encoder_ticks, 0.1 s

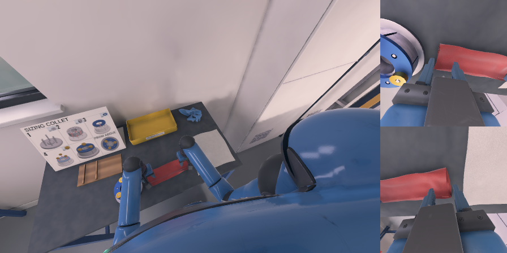R joints -14 -4 107 4 -102 13, 396 -120 44, -1 8 -100, 4 -100 -8, 46. L joints -17 -5 108 4 -102 22, 390 105 45, 1 -7 -100, 7 -100 7, 45. Torso joints 782. Base. Camera 97 -28 848, 54 -22 -81, -38 -92 0
1890,2000,3269,2099,883,2191,46,1852,1991,3279,2089,891,2298,45,782,0,0,2048

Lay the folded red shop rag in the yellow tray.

1890,1999,3265,2099,887,2190,46,1852,1990,3275,2089,896,2297,45,782,0,0,2048
